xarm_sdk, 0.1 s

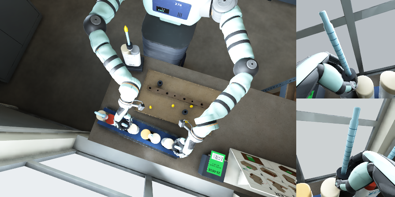R 711 -21 248, 38 43 -82, 75 -66 0, 24, tips 12 22 104, 18 58 105, 3 59 105. L 730 223 248, 13 -44 -89, -95 -30 1, 24, tips 13 -21 104, 18 -58 105, 3 -57 104. Base. Camera 721 90 1061, -20 -7 -98, -31 95 0
right.set_servo_cartesian([711.4, -20.7, 248.5, -179.9, -35.0, 48.5])
right.set_gripper_position(256)
right.move_thumb(12.3, 21.8, 104.0)
right.move_index(17.7, 58.3, 104.8)
right.move_middle(3.5, 59.2, 105.1)
left.set_servo_cartesian([729.7, 223.3, 248.3, 179.5, -27.4, -72.4])
left.set_gripper_position(249)
left.move_thumb(12.8, -21.4, 104.0)
left.move_index(18.5, -58.3, 105.3)
left.move_middle(2.9, -56.9, 104.5)
base.move(0.0, 0.0, 0.0)

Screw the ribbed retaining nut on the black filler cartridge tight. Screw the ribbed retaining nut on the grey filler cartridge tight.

right.set_servo_cartesian([710.9, -19.6, 248.7, -180.0, -34.9, 36.0])
right.set_gripper_position(94)
right.move_thumb(14.6, 38.9, 98.9)
right.move_index(17.5, 47.6, 101.7)
right.move_middle(3.5, 51.4, 103.1)
left.set_servo_cartesian([731.4, 224.6, 248.1, 180.1, -28.4, -85.2])
left.set_gripper_position(95)
left.move_thumb(13.8, -38.2, 98.9)
left.move_index(17.6, -45.9, 102.0)
left.move_middle(3.2, -53.2, 103.4)
